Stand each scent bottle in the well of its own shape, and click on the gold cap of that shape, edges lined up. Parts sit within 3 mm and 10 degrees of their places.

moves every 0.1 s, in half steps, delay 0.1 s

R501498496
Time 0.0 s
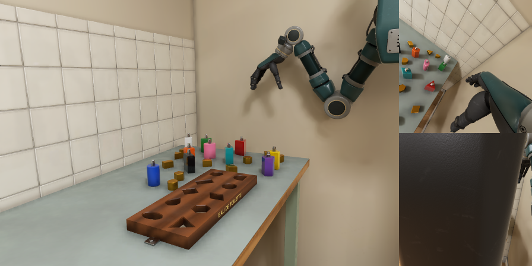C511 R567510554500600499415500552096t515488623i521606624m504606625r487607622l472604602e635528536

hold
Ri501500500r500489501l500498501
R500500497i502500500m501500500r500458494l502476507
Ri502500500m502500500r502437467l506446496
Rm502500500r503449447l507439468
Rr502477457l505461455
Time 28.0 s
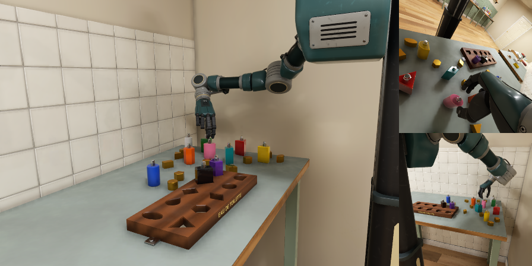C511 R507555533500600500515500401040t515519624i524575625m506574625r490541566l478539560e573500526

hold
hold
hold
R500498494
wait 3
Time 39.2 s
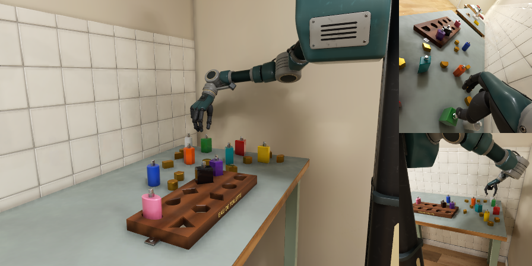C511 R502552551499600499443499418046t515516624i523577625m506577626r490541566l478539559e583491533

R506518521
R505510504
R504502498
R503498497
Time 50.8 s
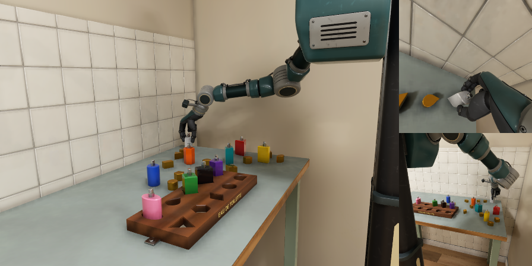C511 R484568567500600499430501571029t515524625i524568626m507569626r490540566l479539559e580504525

Rt501511497i499497498m499496497r500500498l500500499
Rt502523493i498493497m499491495r500500497l500500497
Rt503530489i498489495m499487494
Rt503527490i498488496r500500497l501500497
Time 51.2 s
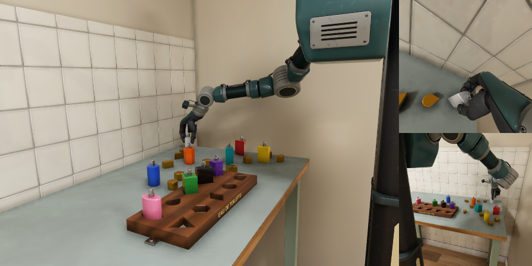C511 R484568567500600500430500571026t515525625i524566625m506567625r491540565l479539558e580504525

Rt503528490i498485496m500485495r500500497
Rl500501498
Rr500500497l500500498
hold
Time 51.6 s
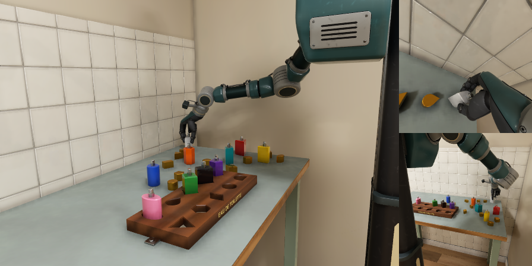C511 R484568567500600500430500571025t515526624i524566626m506567625r491540561l479540555e580504525

R501496496r499500497l500501498
R501476496
R501450493500498500500
R500420484500486500500m499485494r500501499l500501498
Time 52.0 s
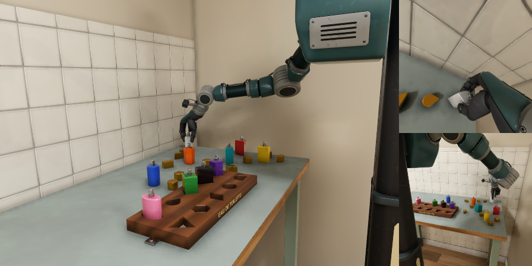C511 R484565567500600499430501571025t515526624i525565626m506567626r490540558l479541552e580504525

R501404469500474500500
R499406446500464500500
R498420424500456500500t502528490r500501499e527466521
R496444407500450500500
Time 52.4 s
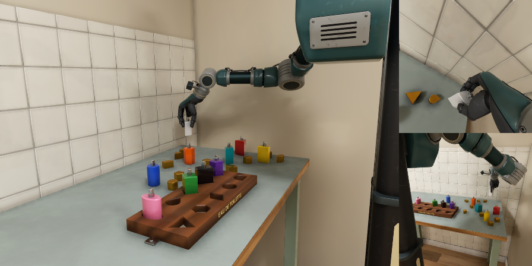C511 R484547559500600500417500556025t515526624i524565626m506567626r490541557l478542551e586498530

R497464397500448500500
R498484390498444499500r500502499
R498492392498442499500
R498498395500440500500
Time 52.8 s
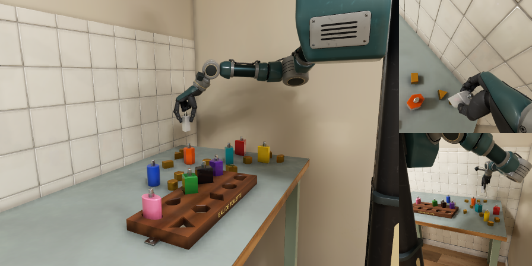C511 R484541538501600500402501519025t515526624i524565626m506567626r490542556l478542551e590495532

R499500398499440502500
R499500401497440500500
R496498404498440499500
R496498407500440500500
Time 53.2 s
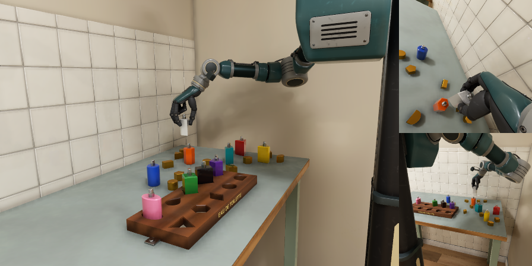C511 R484541517501600500403501476025t515526624i524565626m506567626r490543556l478542551e589495532

R498498408500440500500
R499500409500442500500
R499498409500442500500
R499498409500440500500
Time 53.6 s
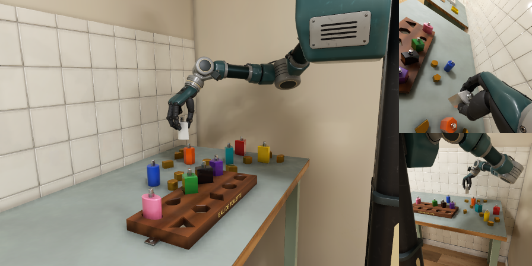C511 R483541498500600500423501437025t515526624i524565626m506567626r490543556l478542551e581497530

R499498409498440499500
R498498408498442499500
R498498408500442500500
R499500409500440500500e433502473
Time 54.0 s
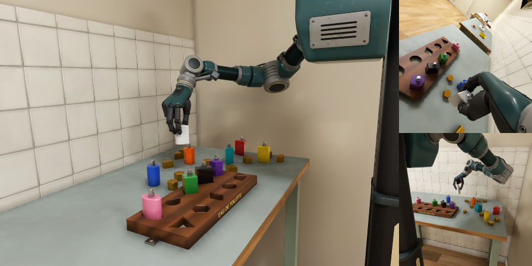C511 R483540479501600500457500410025t515526624i524565626m506567626r490543556l478542551e570500525

R499500406500440500500
R498498405500442500500
R499498401500442500500
R501498398500442500500
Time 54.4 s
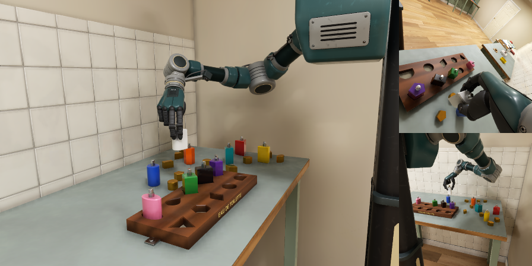C511 R483541460500600500500500400025t515526624i524565626m506567626r490543556l478542551e555501518

R500498394498442499500
R499500391498442499500
R498504390500444500500
R499512391500448500500
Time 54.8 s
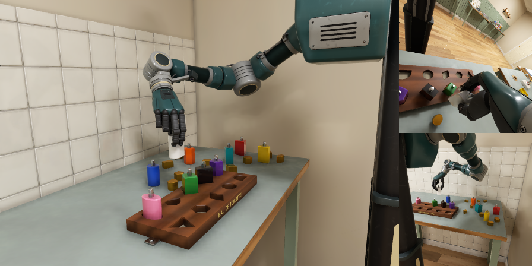C511 R483541438501600500542499409025t515526624i524565626m506567626r490543556l478542551e538501504

R500524394500454500500
R501542408500460500500e450486420
R502554428500468500500e457474436
R500556457502480501500e471478457
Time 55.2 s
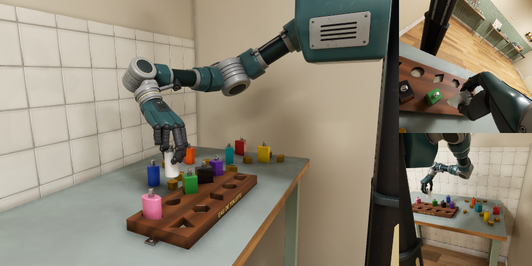C511 R483549415501600500571499429025t515526624i524565626m506567626r490543556l478542551e523498482

R501552480499488502500e488496471
R502540494i497485495m500485494
R503528500
hold
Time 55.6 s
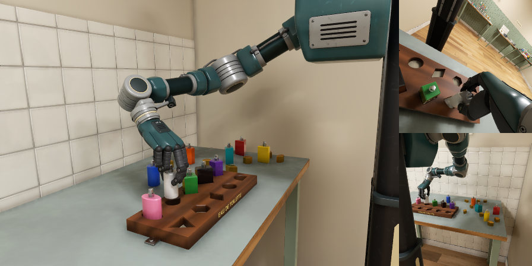C511 R482558413501600500575499433025t515526624i524565626m506567626r490543556l478542551e522498478

R501502498
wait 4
R503500500
hold
R503500500
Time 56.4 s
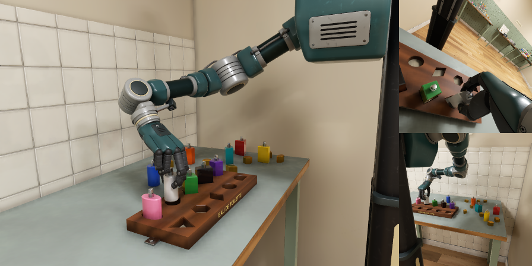C511 R482559413501600500574499433025t514526624i524565626m506567626r490543556l478542551e522498478

hold
R503498500
hold
R503500500
R503506503501502498500
R503514503501504496500
R502522501
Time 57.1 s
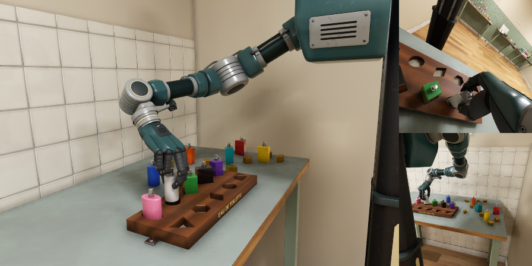C511 R483560414502600500574499432025t514526624i524565626m506567626r490543556l478542551e523499478

R501526498500500500500
R504524498
R503516500
hold
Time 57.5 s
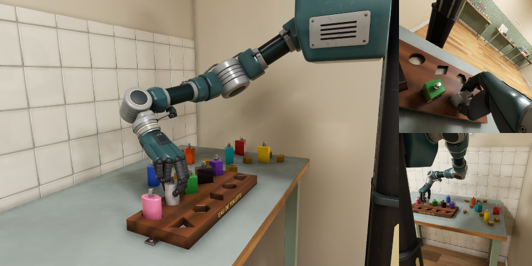C511 R483565413502600500573498432025t514526624i524565626m506567626r490543556l478542551e523501476

R501500498
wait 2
Rt501515496i499492497m500492497
R501498498t501500500i500500501m500499500
Rt500499500i500501500m500501500
R501496498
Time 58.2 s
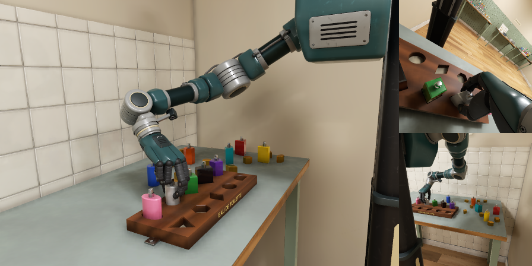C511 R483565413502600500573498432027t514525624i524566626m506567626r490543556l478542551e523501476

R501482498t500500499i500501500m500501500
R502462501t500499500i500502500m500502500
R502436510499502502500t500494500i500509500m500507500r500499502l500499502e492472533
R503424524500506500500t500490500i499511499m500510499r500499504l500499503e495462551
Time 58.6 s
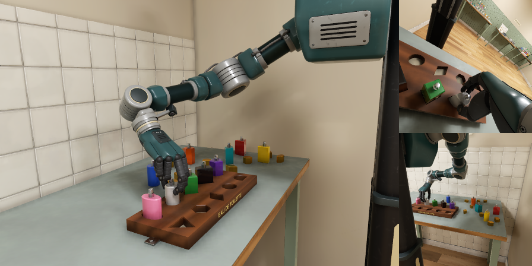C511 R483561414502600500573498432030t515523624i524568626m506569626r490543556l478542551e523500477

R505444558500512500500t500493500i500508499m500507499r500497505l501498506e509472569
R508474589500516500500r500499506l500499504e530488582
R506492606500522500500e543494585
R507496607500524500500r500500504l500500502
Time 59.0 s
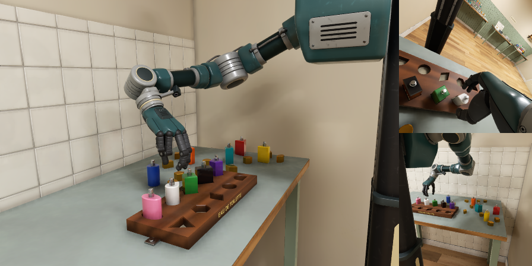C511 R483550425502600500568499427048t514515624i524578625m506578625r490540561l479540556e525494492

R509500606500526500500t501501500
R507500604500528500500
R506500603500530500500r500500501l500500502
R506500603502532501500
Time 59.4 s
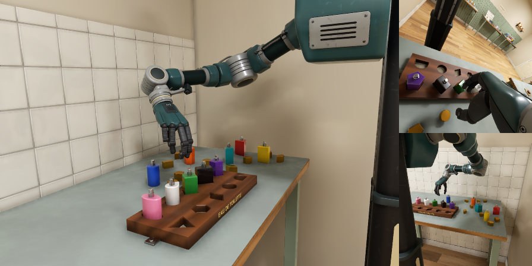C511 R484550448501600499553499415047t515515624i524578625m506578625r490540565l478540558e537494508

R507500604503532500500e555488553
R507500604501530498500e552484547
R506500603500530500500e551486542
R506500603502530501500
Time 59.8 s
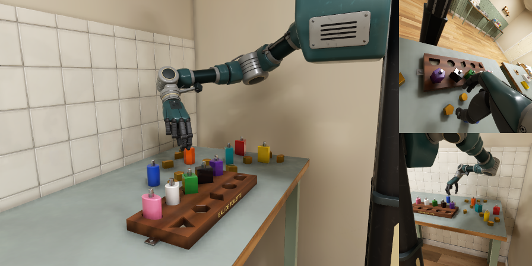C511 R485550471501600500532499405047t515516624i524578625m506578625r490540566l478540559e549492520

R506500603502528501500
R506500603500528500500
R507502602500526500500
R507506599502522501500l501499500
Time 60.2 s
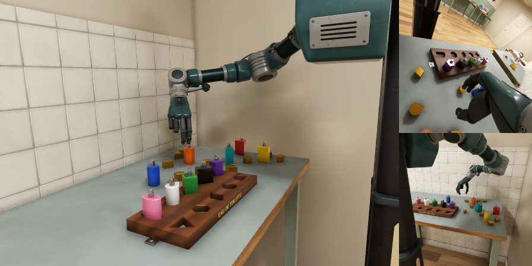C511 R486550496501600499508499400047t515516624i524578625m506578625r490540566l478540559e561489528

R506512585502516501500e512490510
R505516568502512501500
R503516542
R503516521501504498500
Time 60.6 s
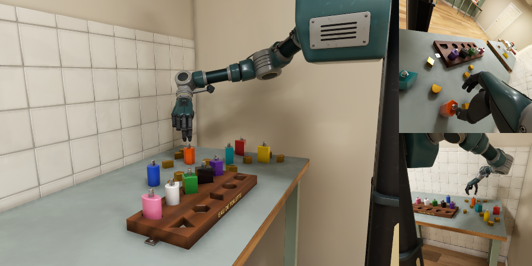C511 R487553512500600499497499400047t515516624i524578625m506578625r490540566l479539559e563488529

R502510504
R501504498
hold
hold
